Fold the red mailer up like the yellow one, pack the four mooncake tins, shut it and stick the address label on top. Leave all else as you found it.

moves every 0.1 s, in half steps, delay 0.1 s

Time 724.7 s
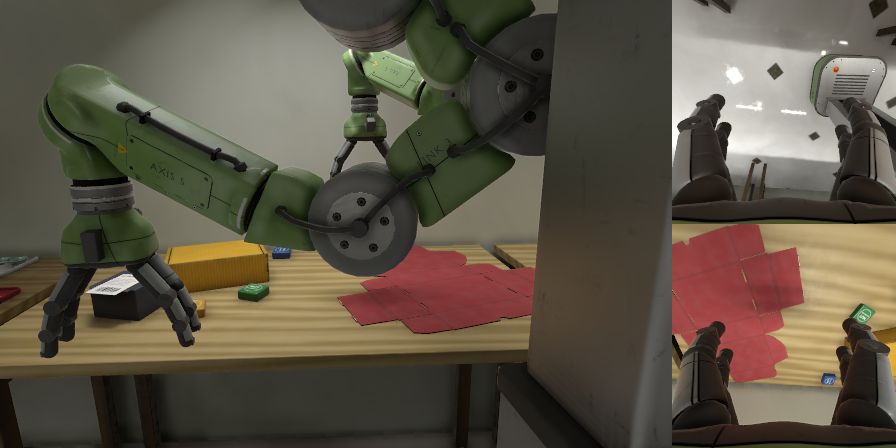C513 R515530481500600500401500488126t518426647i518574647m482574647r482426647e559487420 L436558360500600500599500511126t518574647i518426647m482426647r482574647e507520345

R505448496e499452503 L503446497e498452501
R503446497e498450501 L502446499e498450501
R503450497e498452501 L502452499e498454501
R503458497e500456500 L502460499e498460501
R503470497e500466500 L501470497e500468500
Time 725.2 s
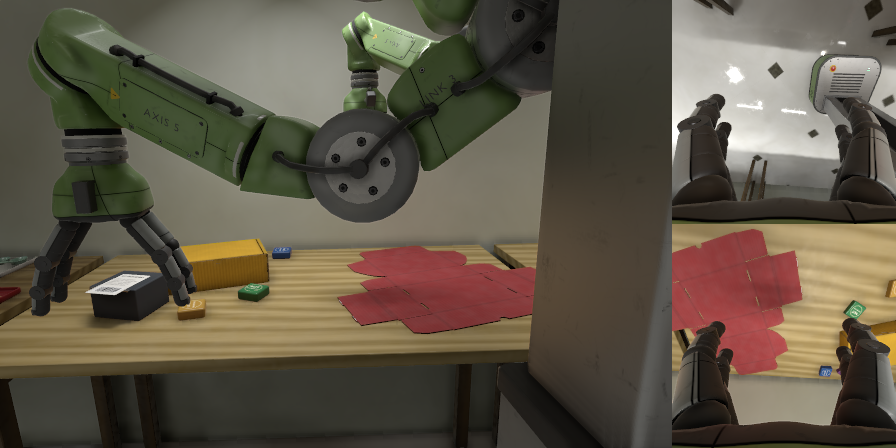C513 R516517481500600500401500488126t518426647i518574647m482574647r482426647e559474420 L436545360500600500599500512126t518574647i518426647m482426647r482574647e507507345

Re500484500 Le500484500
hold
hold
R502496499 L502496499
hold
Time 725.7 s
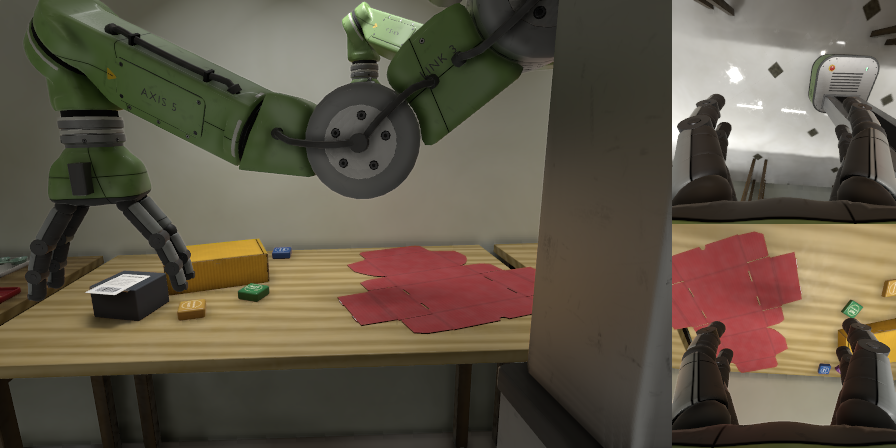C513 R515515481500600500401500488126t518426647i518574647m482574647r482426647e559472420 L436543360500600500599500511126t518574647i518426647m482426647r482574647e507505345

R508500503502496499500t500503500i500498500m500498500r500502500 L499498498499506503500t500497500i500503500m500503500r500497500
R527512536514476499500t500508500i500492500m500492500r500508500 L485504500492532507500t500492500i500509500m500509500r500491500
R549526573526456496500t500512500i500488500m500488500r500512500 L467510504486562514500t500488500i500512500m500512500r500488500
R555530590534446493500t500511500i500489500m500489500r500511500 L456512513484574519500t500489500i500511500m500511500r500489500
R554524593538446492500t500508500i500489500m500489500r500511500 L451508522483576522500t500492500i500510500m500510500r500490500
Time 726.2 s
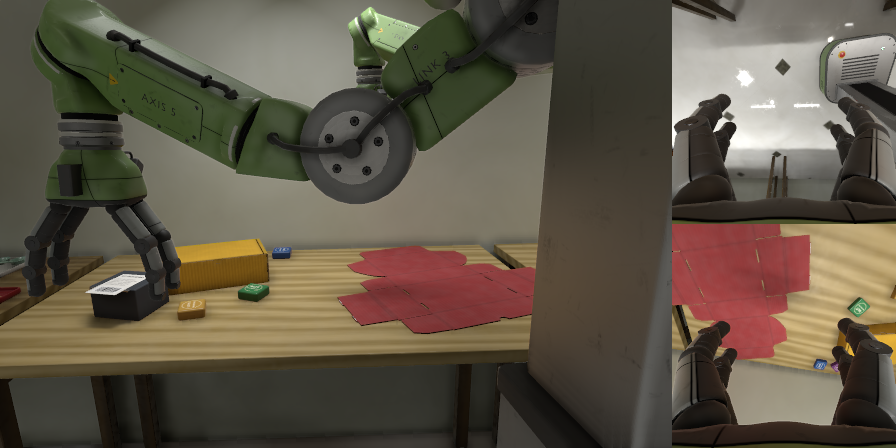C513 R522518492501599513406505467112t518436647i518564647m482564647r482436647e563478422 L430544360492599494598507480112t518564647i518436647m482436647r482564647e505509345

R549516590538448492500t500506500i500496500m500496500r500504500 L447504530484576524500t500494500i500504500m500504500r500496500
R546510587539450491500t500504500i500496500m500496500r500504500e517524504 L444500537484574526500t500496500i500504500m500504500r500496500e493516505
R542504584541452490500t500498500i500494500m500494500r500506500e532540500 L441496547485574527500t500497501i500514501m500514501r500486501e499504503
R541500583543452489500t500511501i500473499m500473499r500527499e519530499 L443492557484574530500t500504500i500501500m500501500r500499500e493516505
R541494581546456486500t500500499i500499500m500499500r500501500 L446488569485574532500t500499500i500499500m500499500r500501500
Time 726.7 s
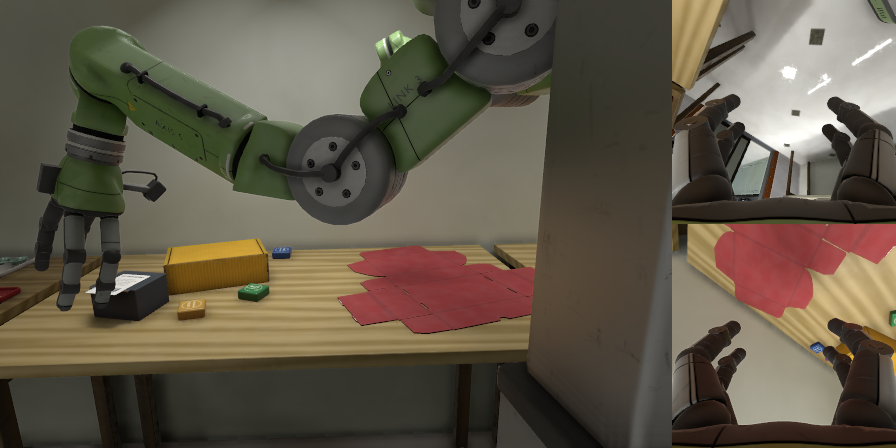C513 R535522520495587548436534432090t518444647i518550647m482550647r482450647e572487423 L412545373462592495551516416091t518557647i518450648m482450648r482550648e503513347

R537484578548458485500t500510500i500491500m500491500r500509500 L448482581486572536500t500499499i500495499m500495499r500505499
R537482571547462483500t500496499i500514499m500514499r500486499 L452478590487570537500
R542472567549466483500i500509499m500509499r500491499 L457472599488570541500
R545464560551470477500 L467464606488568546500
R549458554552474473500 L476458613489566548500
